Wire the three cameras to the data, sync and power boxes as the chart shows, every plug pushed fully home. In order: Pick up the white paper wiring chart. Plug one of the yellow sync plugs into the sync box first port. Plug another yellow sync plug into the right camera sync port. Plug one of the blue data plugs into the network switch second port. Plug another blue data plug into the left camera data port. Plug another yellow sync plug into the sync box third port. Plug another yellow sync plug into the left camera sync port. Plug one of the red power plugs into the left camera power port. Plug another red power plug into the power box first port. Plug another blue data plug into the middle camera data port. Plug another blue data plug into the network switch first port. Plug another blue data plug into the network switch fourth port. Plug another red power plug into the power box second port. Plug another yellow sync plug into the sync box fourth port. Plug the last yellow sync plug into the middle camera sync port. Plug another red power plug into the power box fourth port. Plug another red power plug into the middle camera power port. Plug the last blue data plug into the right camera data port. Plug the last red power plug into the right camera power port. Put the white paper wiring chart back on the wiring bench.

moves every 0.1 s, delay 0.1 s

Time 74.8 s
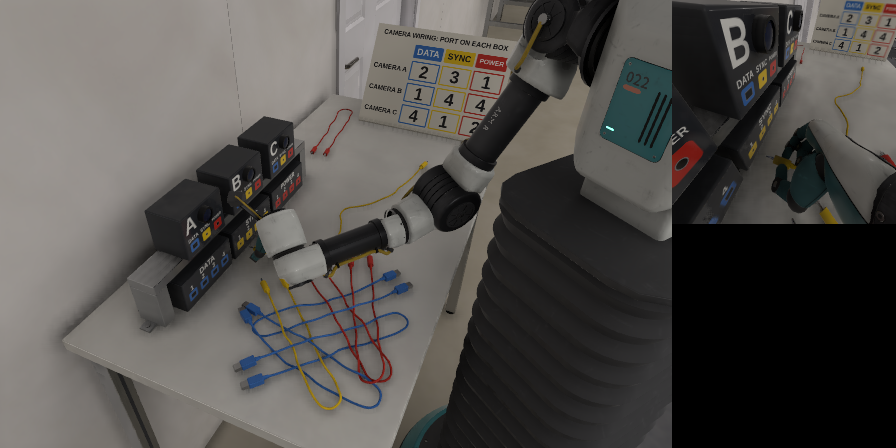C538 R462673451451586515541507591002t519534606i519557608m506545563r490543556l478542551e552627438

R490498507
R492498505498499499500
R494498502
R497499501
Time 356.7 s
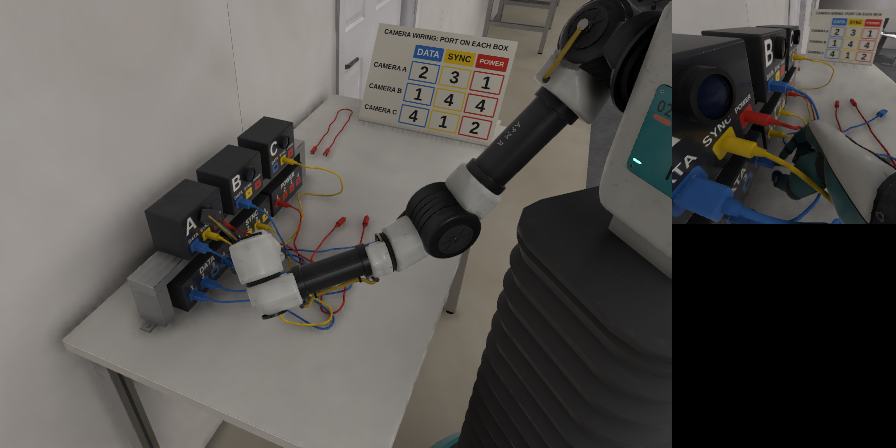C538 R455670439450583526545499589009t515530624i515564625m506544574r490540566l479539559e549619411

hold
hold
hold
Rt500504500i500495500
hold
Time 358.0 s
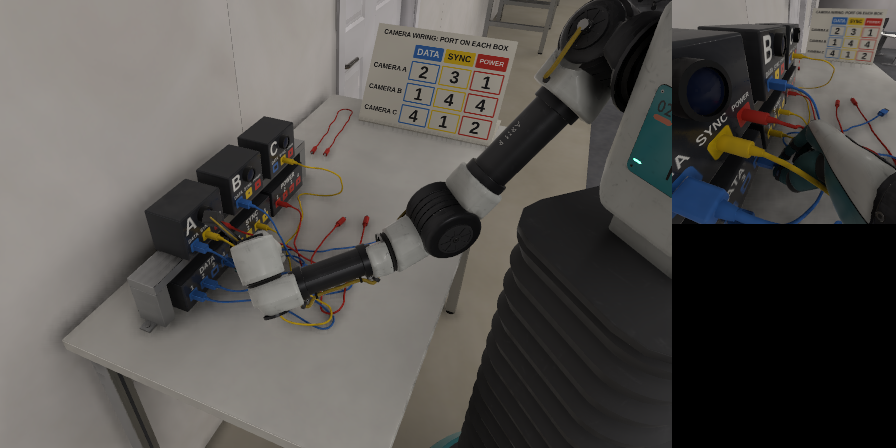C538 R455670439450583526545499589000t515537624i516554626m506544574r490540566l479539559e549619411

Rt502518493i504479492m500500497r500500497l501500497
Rt502520492i504478491m500500497r500500497
Rm500500497r500500497l501501497
Rm500500497r500500497
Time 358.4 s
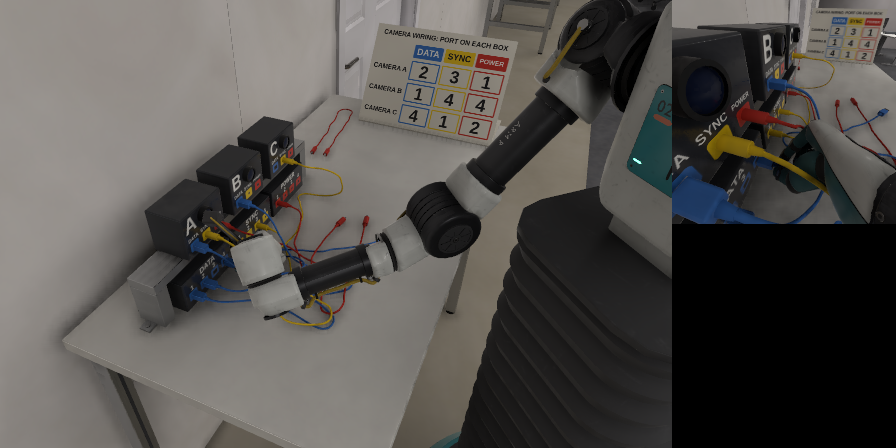C538 R455670439450583526545499589000t515537624i517552626m506544570r490540562l479540556e549619411

Rm500500497r500500497l500500498
R502497499i504479491m500500497r500500497l500500498
hold
R502497499m500500497r500501497l500501498
hold
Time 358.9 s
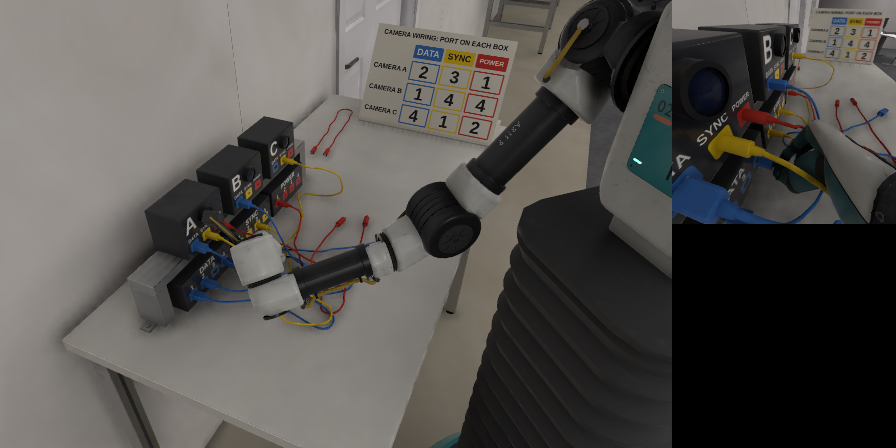C538 R455670439450583526545499589000t515537624i517552626m506544566r490540558l479540553e549619411

Rt502521492m500500497l500501498
hold
Rt503525490i505474488m500501498r499502499l500501499
R501497500t505537481i508463478
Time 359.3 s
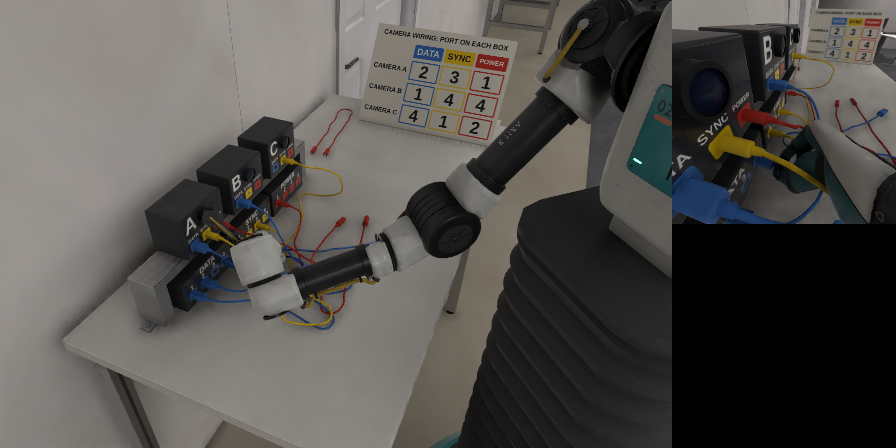C538 R455670439450583526545499589000t515536624i517551626m506544563r490541557l478541551e549619411

R500497501t506540478i509460474
R498498502t506542477i509460473
R498498502
R498497502
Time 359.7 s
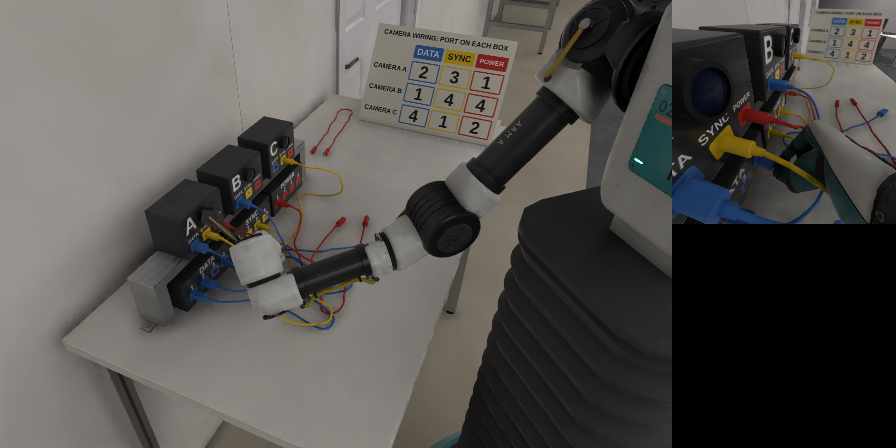C538 R454670439451583526545499589000t515538624i517551626m506545563r490543556l478542551e548618411

R498497502
hold
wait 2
R497497502
R496497503
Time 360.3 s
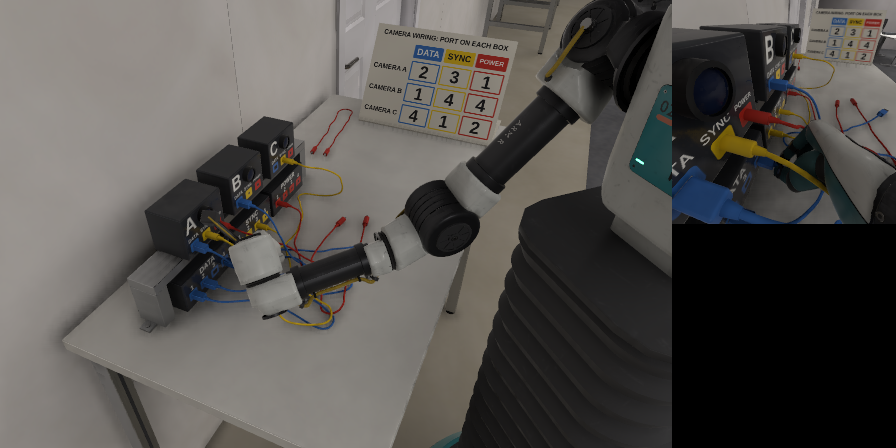C538 R454670439451583526545499589000t514538624i517552626m506545563r490543556l478542551e547618411

hold
hold
R498497502
hold
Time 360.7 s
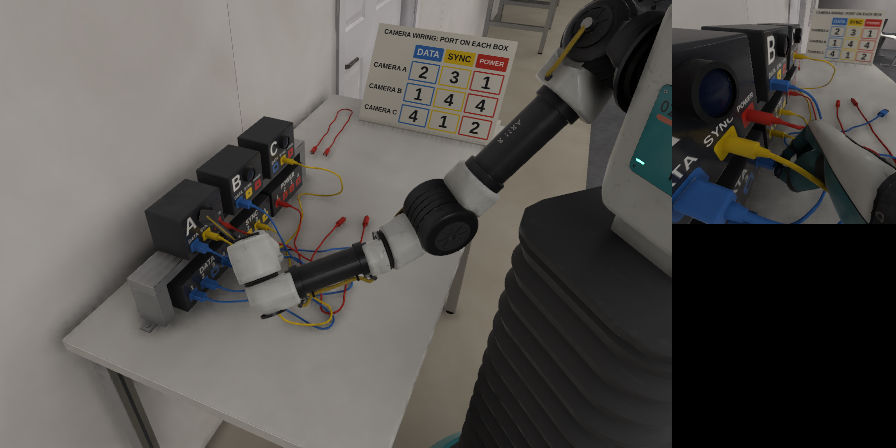C538 R454670439451583526545499589000t514538624i517552626m506545563r490543556l478542551e547617411

hold
hold
hold
R500497501
R501497500t506540478i509459473
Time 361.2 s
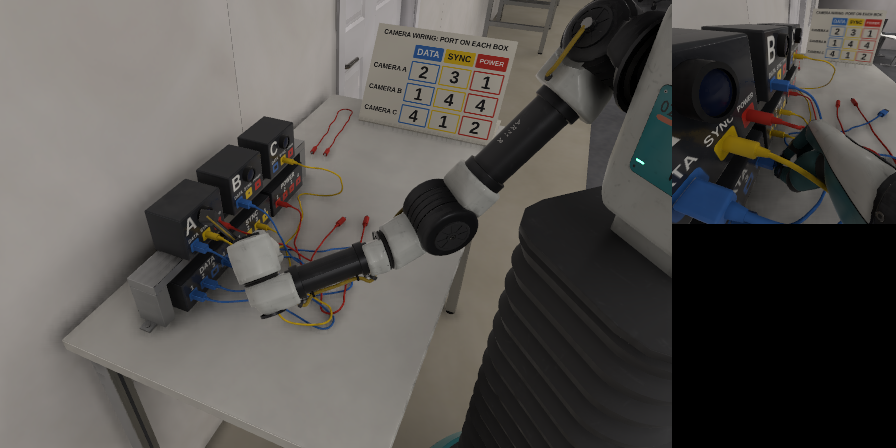C538 R454670439451583526545499589000t514538624i517552626m506545563r490543556l478542551e547617411

Rt505530486i507470483m500499502r500500502l500499501
Rt502509496i501495497m500500506r500499504l501499502
Rt501493500i499510500m500497509r500499506l501498507
R502497501t501491500i498512499m500499508r500499504l501499505
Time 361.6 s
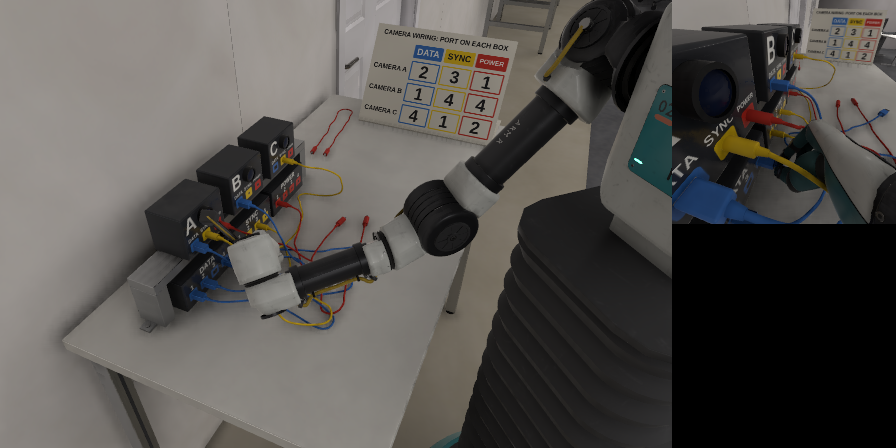C538 R453670439450583526545499589000t514537624i516555626m506544569r490542560l479540554e547618411

R503497501t502489501i499512499m500499504l500499503
Rt500494501i499506500m500500502r500500502l500500502
Rt500499500m500501502
R504497499i500499501r500500502
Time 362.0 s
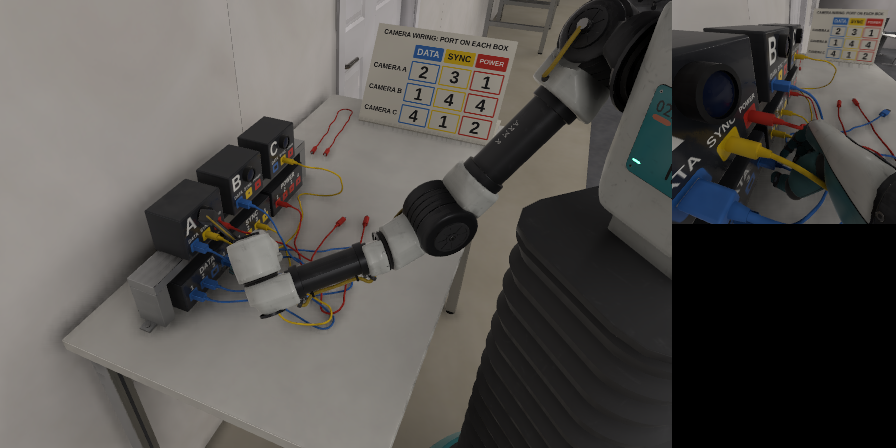C538 R453670439450583526545499589012t515528625i515566625m506543574r490541563l478540558e547618411

R506493498r500500502l500500501
R509489496
R516485493r500499501
R523483490r500499501
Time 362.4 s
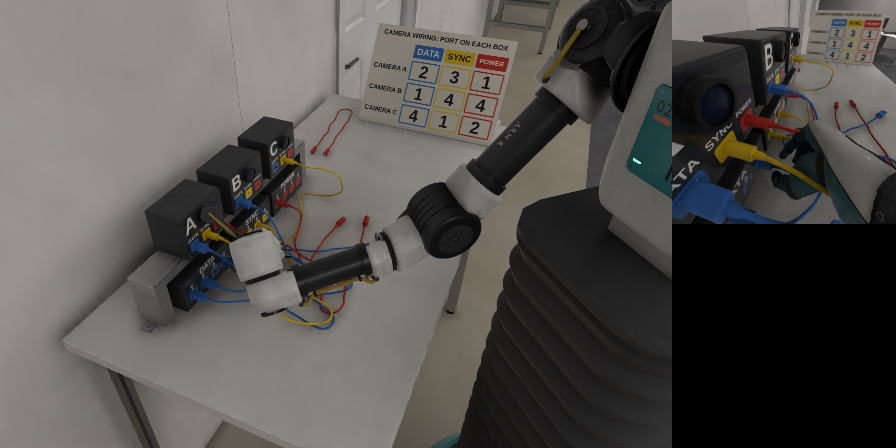C538 R457666437450583526545499589010t515529624i515565626m506544575r490541565l478540559e551620411

R526485489
R523491490
R516496493
hold
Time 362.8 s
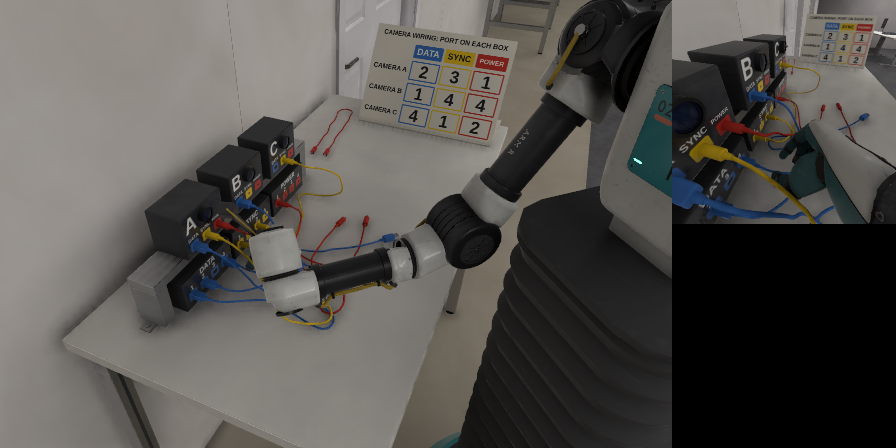C538 R464662434450583526545499589010t515529624i515565626m506544575r490540566l478540559e558625410

hold
R502499500
hold
hold
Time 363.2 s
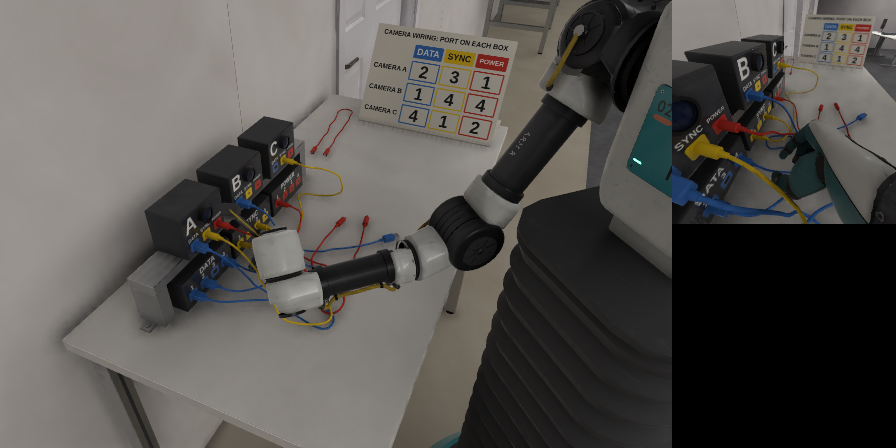C538 R464663434450583526545499589010t515529624i515565626m506544575r490540566l478540559e559625410

hold
R512498496499499496500
R522497492498498492500
R531495489496497488500
R535493488496495486500
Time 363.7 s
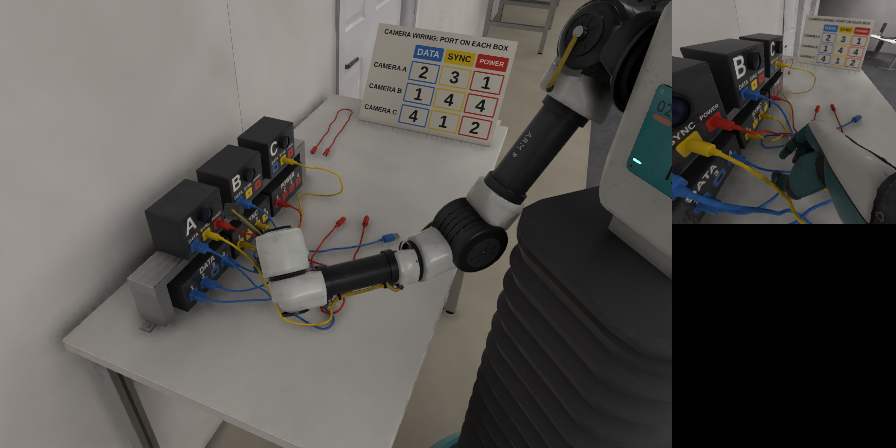C538 R469662432455586524543498590010t515529624i515565626m506544575r490540566l478540559e563627410

R536491489495492486500
R534491492495489487500
R527490496494486489500
R520489499495484491500
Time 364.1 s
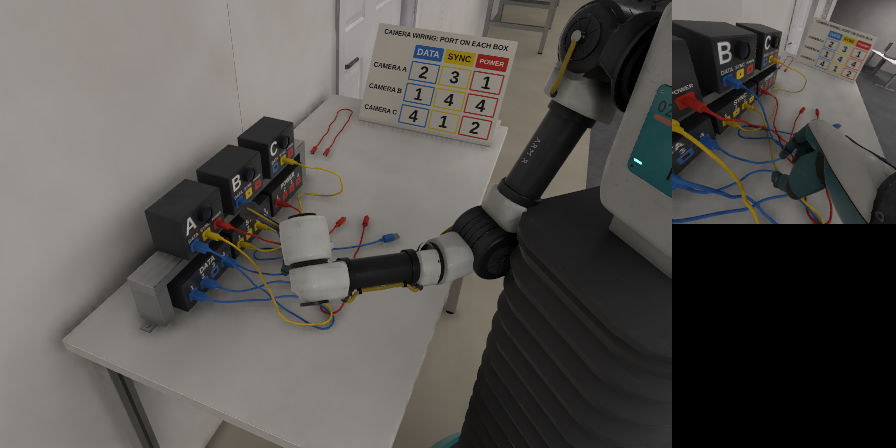C538 R483659428470595513532497595010t515529624i515565626m506544575r490540566l478540559e571630410

R511488503497483495500
R505486505500482498500
R497482505504483502500
R491478505507485505500
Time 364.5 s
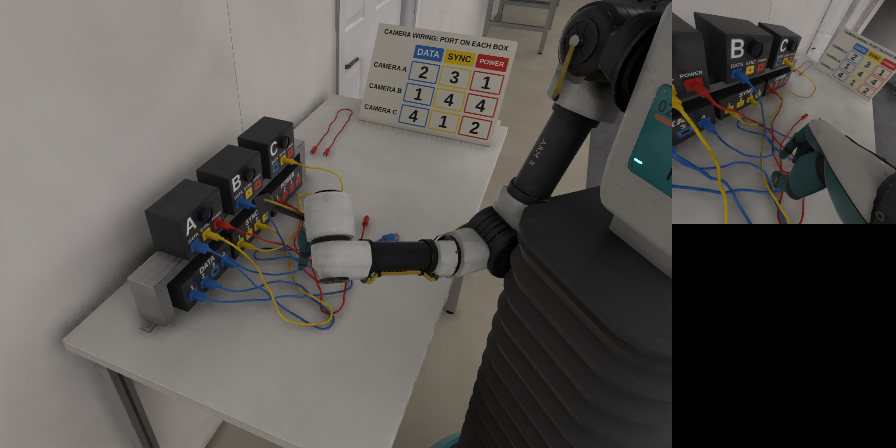C538 R487654429474597503508499600010t515529624i515565626m506544575r490540566l478540559e576632414

R485473503506487508500
R482470501502488509500
R481469499496491508500
R483471497492494505500
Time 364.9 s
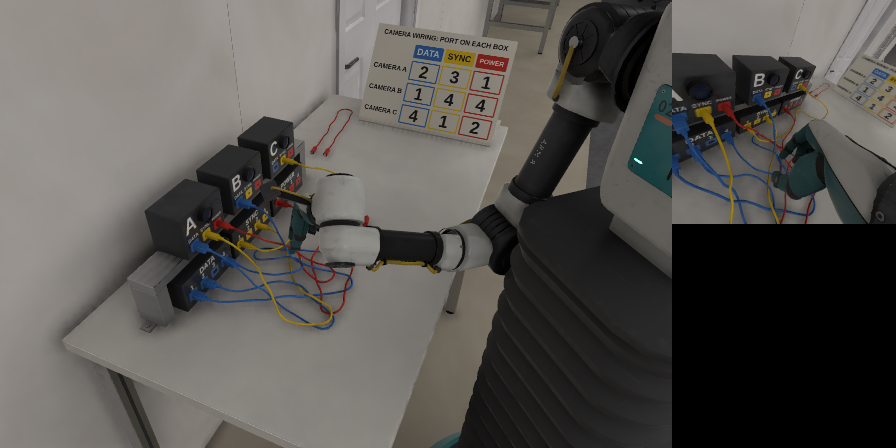C538 R480644430464593503491493599010t515529624i515565626m506544575r490540566l478540559e575632416

R490481498494497502500
hold
hold
R503499499
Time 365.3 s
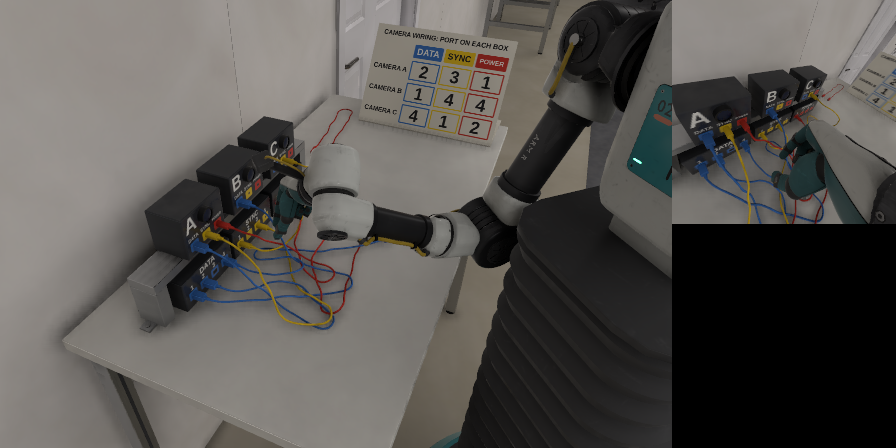C538 R476638429462592495487500599010t515529624i515565626m506544575r490540566l478540559e571631418

hold
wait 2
Rt500499500i500502500
Rt500491502i499512502
Rt500476502i499527501
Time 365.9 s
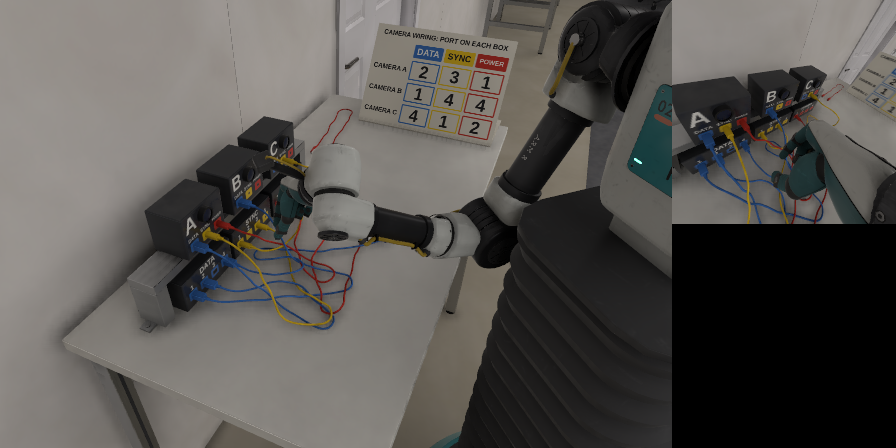C538 R476637429462592495487500599012t515529624i515566626m506544575r490540566l478540559e571631418

Rt500466500i500535498
Rt501468497i501528496
Rt500481496
hold
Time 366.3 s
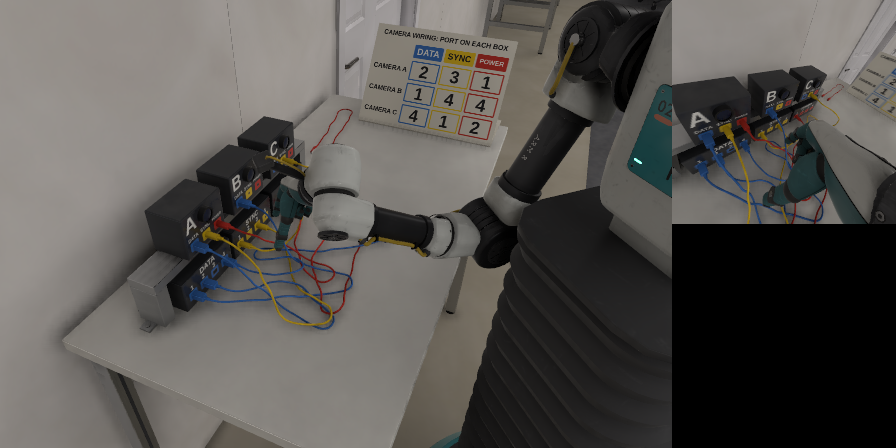C538 R476637429462592495487500599066t515493625i515603625m506544575r490540566l478540559e571631418

Rt500497499
hold
hold
hold
R503502502500504501500t500516501i500489501
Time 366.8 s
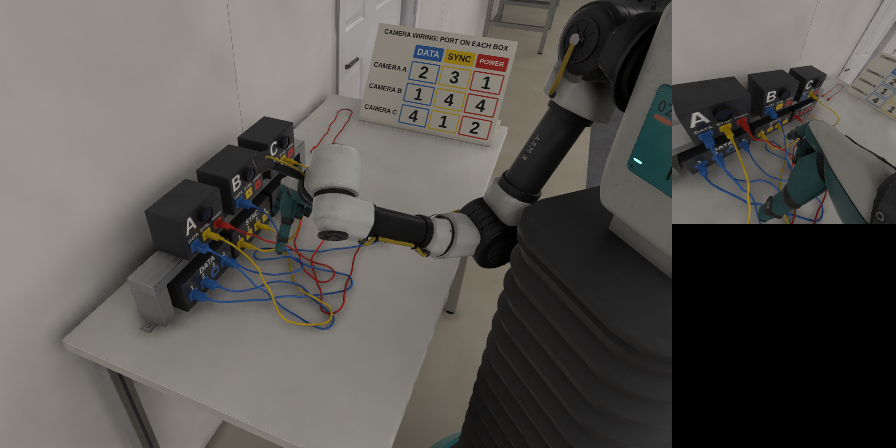C538 R476637429462592495487500599072t515488623i515605624m506544575r490540566l478540559e571631418

R504505504499509502500t500517500
R506508506499513503500t500515497i500487499
R506509507499516503500t500510491i500487489
R507510508499517503500t500511484i500485483
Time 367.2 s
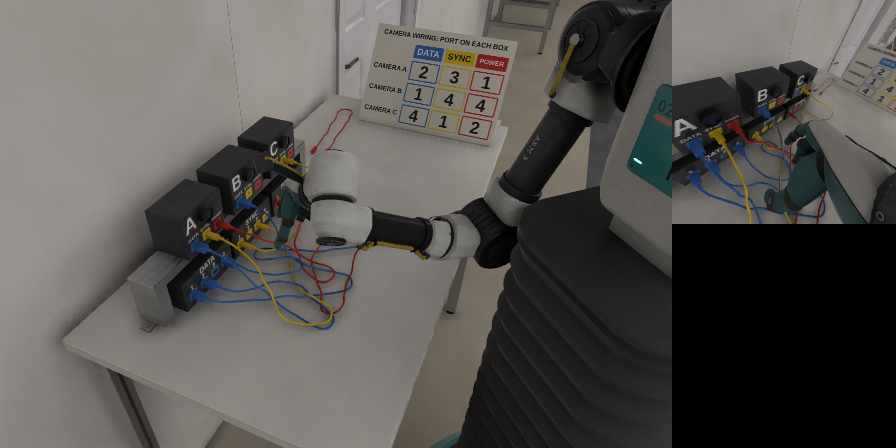C538 R477640431458591500502501600044t515507620i515587622m506544575r490540566l478540559e571631417

R506510508499518504500t501510486i501489485
R506510509499518504500t501511491i501490493
R505510508499517504500t501510497i501490498
R504508508499515504500t501510500i501492500
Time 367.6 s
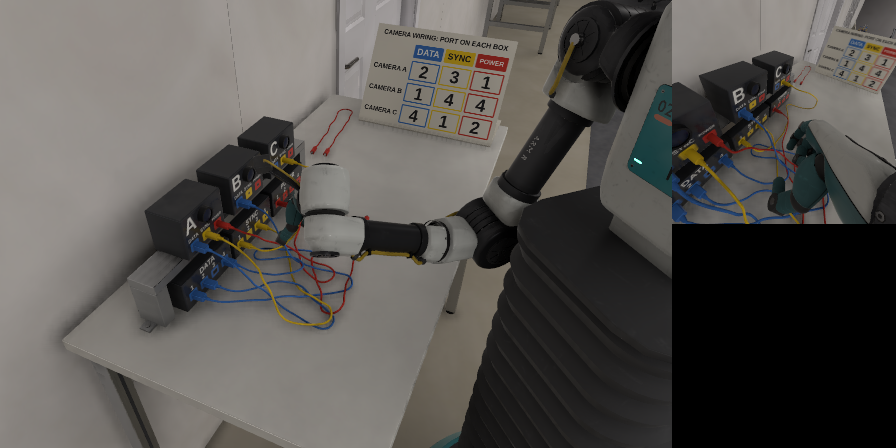C538 R479644435455589510526503596022t517521607i517572608m506544575r490540566l478540559e570631418

R504507507500512503500t500505498i501496498m500500498r500500499l501500500
R503504504500508502500t500499500i501497500m500500499r501500500l501499501
Rt500500499i501497499r501500500
Rt501507498i502488496m500500498r500500498l500500498
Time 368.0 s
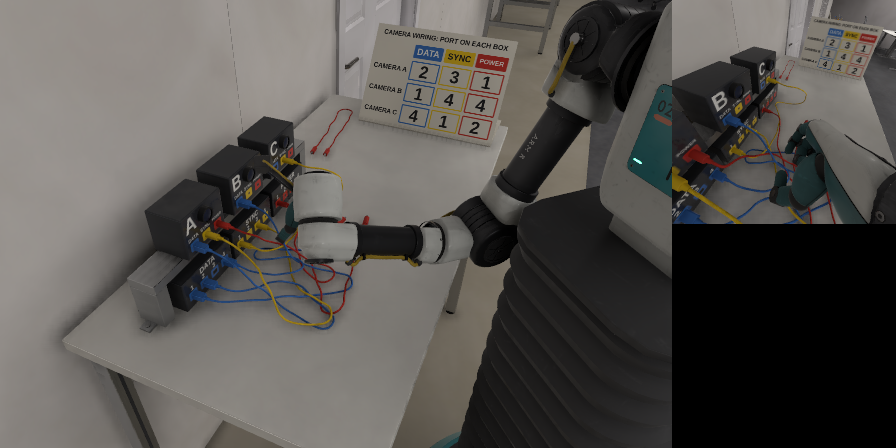C538 R479647437454587515538504592015t517525606i518566607m506544574r491540566l479539560e569630418

Rt500504500i499499500m500500501r499500500l500501500
Rt500506499i500495499m500499500r499500499l500500499
Rt500499502i499505503m500500502r500500502l500500501 B501502496
Rt500498501r500500501 B504506485
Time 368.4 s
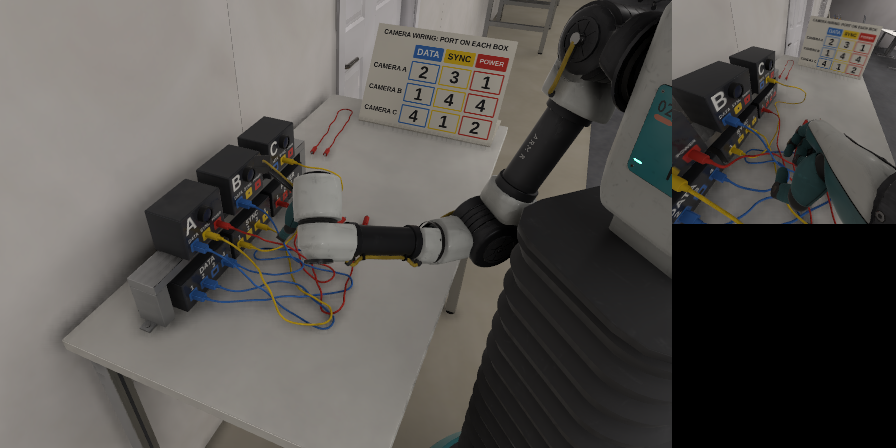C538 R479647438454587515538505592008t517530606i518562607m506543574r490540566l478539559e569630418

B508512470
B513518454
B516524442
B519527433
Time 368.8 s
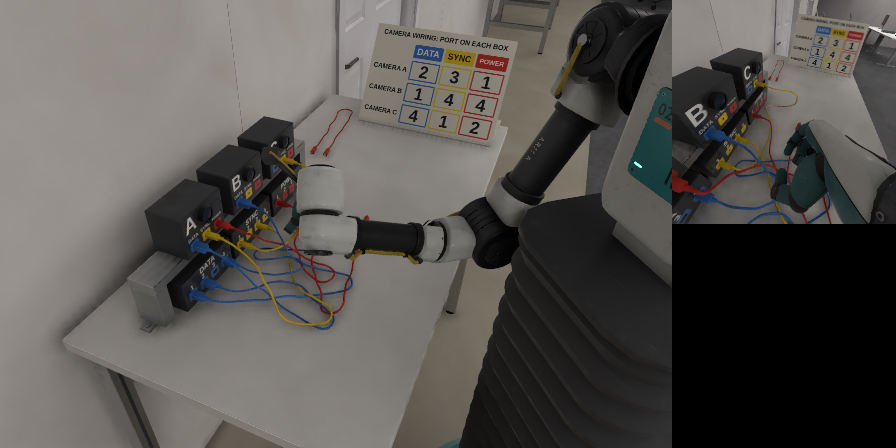C538 R485647445456587520549504587011t517528606i518565608m506544575r490540566l478539559e572630414

B521529428
B521528428
B519527431
B517524439
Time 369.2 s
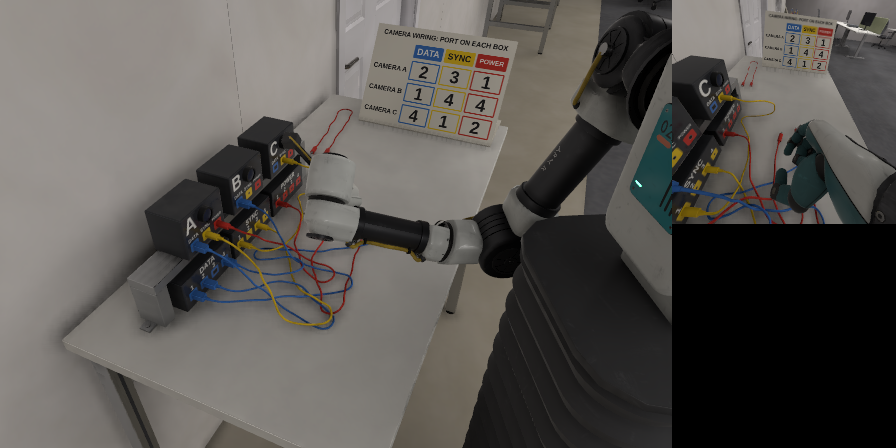C538 R496647456461587529565504575011t517528606i518565608m506544575r490540566l478539559e576630409

B514520450
B510514464
B505507481
hold
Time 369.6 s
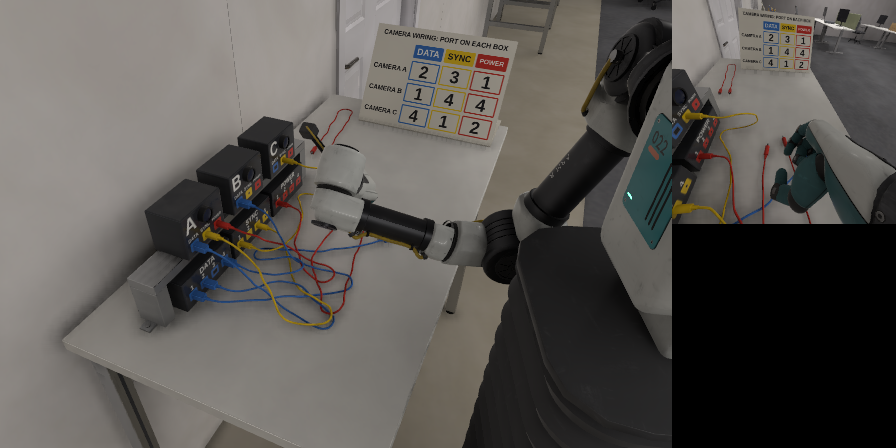C538 R504646462464587533574504568011t517528606i518565608m506544575r490540566l478539559e578630406

hold
hold
hold
hold
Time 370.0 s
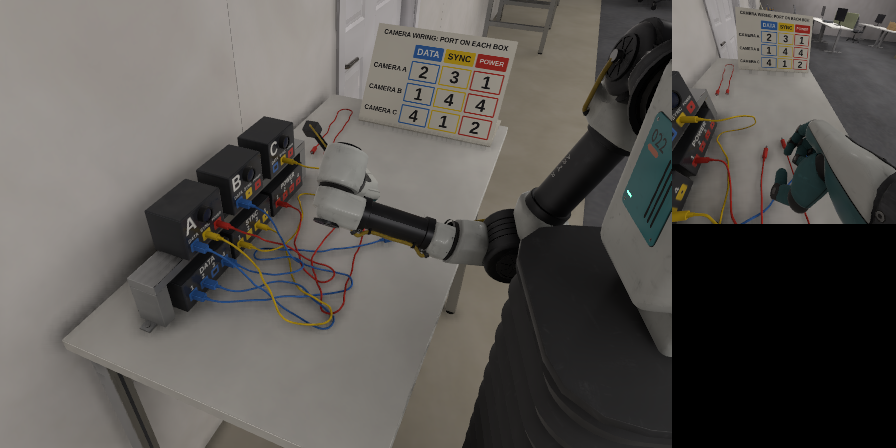C538 R504647462464587533574504568011t517528606i518565608m506544575r490540566l478539559e577630406

R504502502502504501500
R507506508504509503500
R510511512505514505500
R510514514506517505500
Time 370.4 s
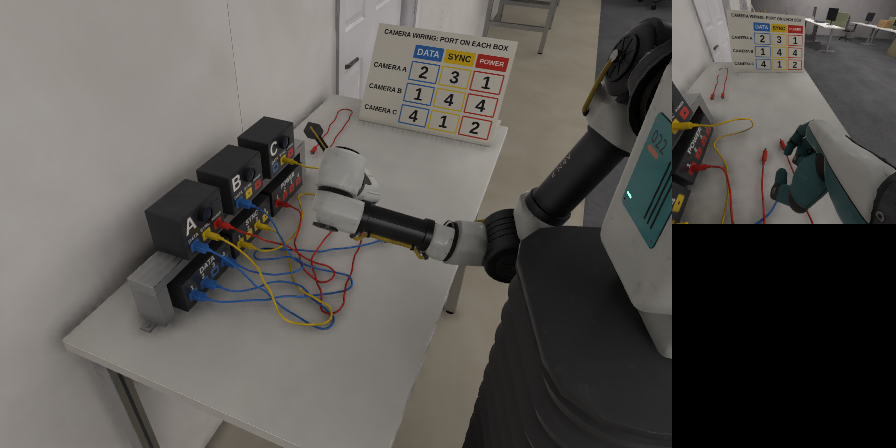C538 R506649465465585540580505560011t517528606i518565608m506544575r490540566l478539559e578630407

R510520517505518503500
R507524518503518501500
R505523515499516497500
R503519510495513493500
